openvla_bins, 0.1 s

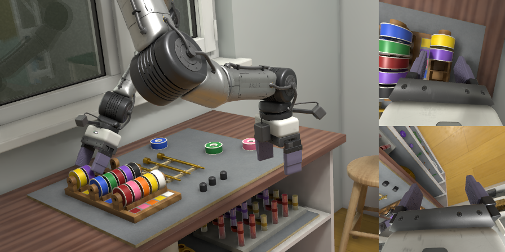R 196 76 1252, 10 95 31, 44 24 -87, 94. L -266 106 1529, -37 91 -18, -71 -16 69, 60. Camera 628, -10 -95 -31

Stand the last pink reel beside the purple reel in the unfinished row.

128 128 128 128 128 128 255 139 118 135 136 130 120 163
